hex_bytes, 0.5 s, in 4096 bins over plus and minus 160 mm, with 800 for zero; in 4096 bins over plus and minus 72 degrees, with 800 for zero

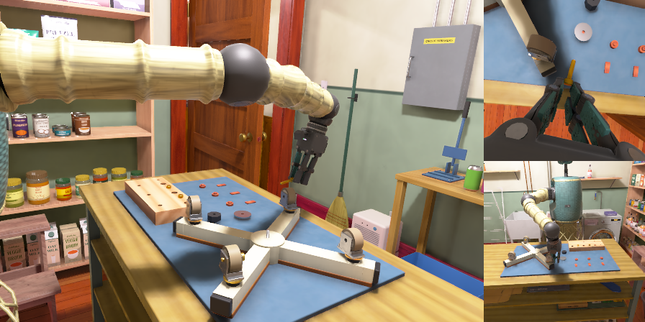R 196 316 1068, -27 96 -11, -40 -1 92, 14. Base. Camera 449, 1 25 97, 100 -5 0

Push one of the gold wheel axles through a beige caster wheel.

73571E8017F486A80BFFE800800800
